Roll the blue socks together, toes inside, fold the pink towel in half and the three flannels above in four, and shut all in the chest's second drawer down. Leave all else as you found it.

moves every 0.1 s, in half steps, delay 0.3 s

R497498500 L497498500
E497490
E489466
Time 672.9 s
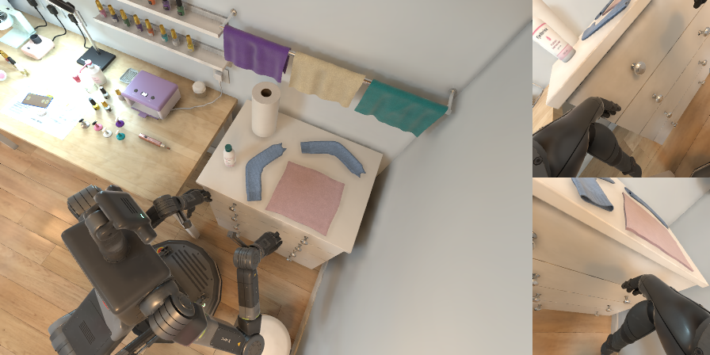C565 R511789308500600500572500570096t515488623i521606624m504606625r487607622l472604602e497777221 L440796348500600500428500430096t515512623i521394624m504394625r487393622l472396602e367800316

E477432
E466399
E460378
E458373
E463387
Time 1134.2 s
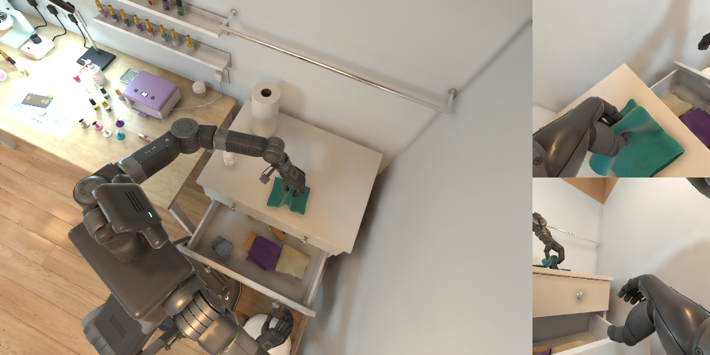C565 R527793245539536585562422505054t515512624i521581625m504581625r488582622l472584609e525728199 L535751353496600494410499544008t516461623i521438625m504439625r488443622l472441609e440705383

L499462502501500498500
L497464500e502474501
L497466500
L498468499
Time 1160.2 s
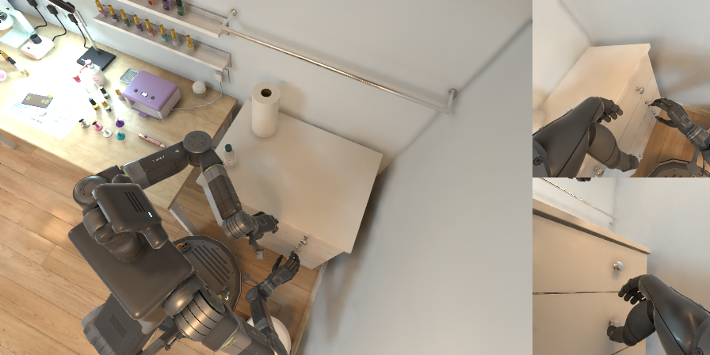C565 R538816300537544582567427509055t515512624i521582625m504582625r488582622l473584609e515752215 L509750308492599486417486447079t515500625i521406626m504406626r487405622l472404606e452704370

R486476463495500503500
R490476468494500501500l500503499
R491480472494500501500
R494484479
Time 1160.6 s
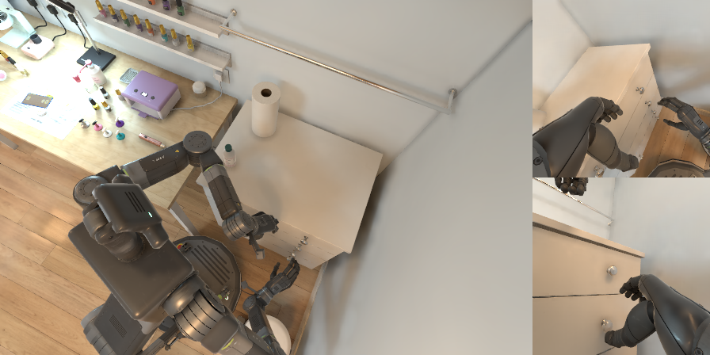C565 R536812292537547580568428511076t515501625i521593625m504593625r487593622l472593608e517746209 L509750308492599486417486447079t515500625i521406626m504406626r487405622l472404606e452704370

R494488485499500502500
hold
hold
hold
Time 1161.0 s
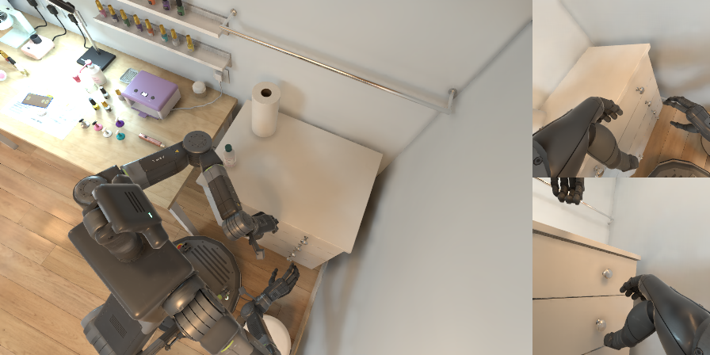C565 R534808286536550579569429513080t515499624i521594625m504594625r487594622l472596607e519741204 L509750308492599486417486447079t515500625i521406626m504406626r487405622l472404606e452704370

hold
hold
hold
hold
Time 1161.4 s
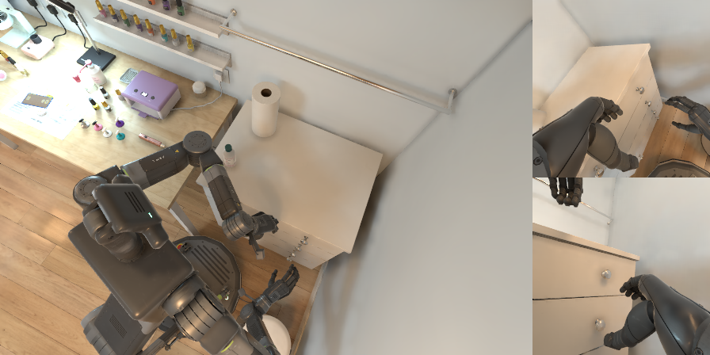C565 R534808285536550579570429513080t515499624i521594625m504594625r487594622l472596607e519740203 L509750308492599486417486447079t515500625i521406626m504406626r487405622l472404606e452704370

hold
hold
hold
hold
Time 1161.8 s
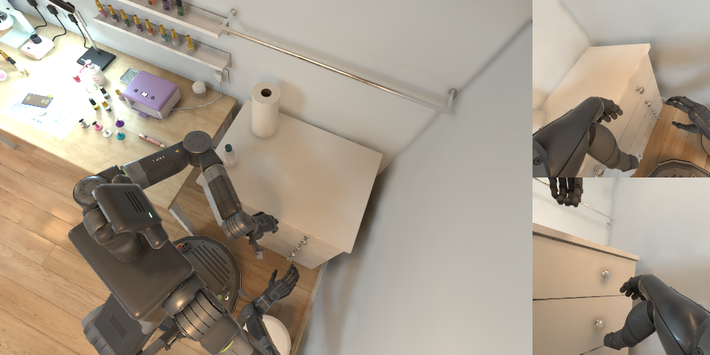C565 R534808285536550579569429513080t515499624i521594625m504594625r487594622l472596607e519740203 L509750308492599486417486446079t515500625i521406626m504406626r487405622l472404606e452704370

hold
hold
hold
hold
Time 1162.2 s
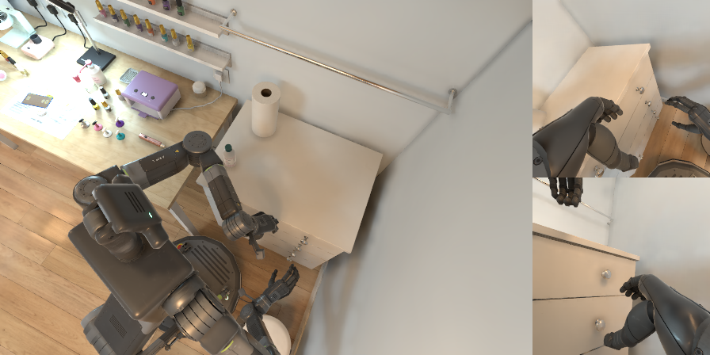C565 R534808285536550579569429513080t515499624i521594625m504594625r487594622l472596607e519740203 L509750308492599486417486446079t515500625i521406626m504406626r487405622l472404606e452704370

done
